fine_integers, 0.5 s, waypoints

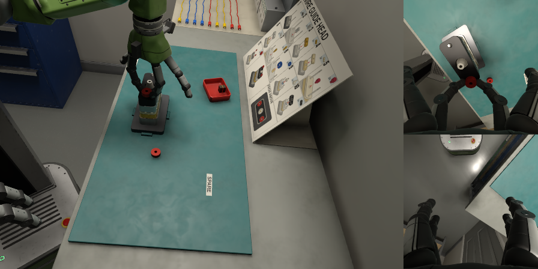R 522 93 191, 0 0 -100, 0 100 0, 126, tips 18 -74 147, 18 74 147, -18 74 147, -18 -74 147. L 318 483 141, 0 -1 -100, 93 37 0, 126, tips 19 98 131, 18 -104 128, -18 -17 149, -18 18 150. Base. Camera 774 241 580, -46 45 -77, 60 80 11
52238,9262,19073,-5,-31401,19,12610,1842,-7384,14667,1842,7365,14673,-1842,7366,14673,-1842,-7366,14673,31775,48293,14142,17598,25930,-95,12610,1884,9849,13065,1842,-10370,12777,-1842,-1689,14925,-1842,1817,14961,0,0,0

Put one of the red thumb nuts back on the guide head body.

52212,9240,19044,0,-31386,9,12610,1842,-7381,14669,1842,7362,14674,-1842,7362,14674,-1842,-7362,14675,33736,47882,14130,29149,11556,25,12610,1884,9858,13057,1842,-10326,12798,-1842,-560,14554,-1842,529,14559,-9,13,3
